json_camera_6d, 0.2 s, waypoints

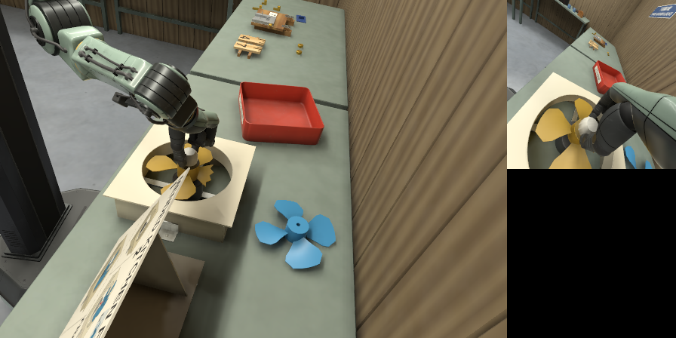R -148 -35 796, -15 73 67, 38 -58 72, 20, tips 20 29 148, 20 82 150, 8 54 76, -13 51 68. Camera 657, 15 -73 -67
{"arm": {"position": [-0.148, -0.035, 0.796], "rotation": [-0.911, -0.363, 0.194, 0.384, -0.582, 0.716], "gripper": 0.020, "thumb": [0.020, 0.029, 0.148], "index": [0.020, 0.082, 0.150], "middle": [0.008, 0.054, 0.076], "ring": [-0.013, 0.051, 0.068]}}

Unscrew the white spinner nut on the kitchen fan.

{"arm": {"position": [-0.148, -0.036, 0.796], "rotation": [-0.907, -0.370, 0.202, 0.394, -0.575, 0.716], "gripper": 0.004, "thumb": [0.022, 0.040, 0.146], "index": [0.021, 0.071, 0.148], "middle": [0.008, 0.053, 0.076], "ring": [-0.013, 0.051, 0.068]}}
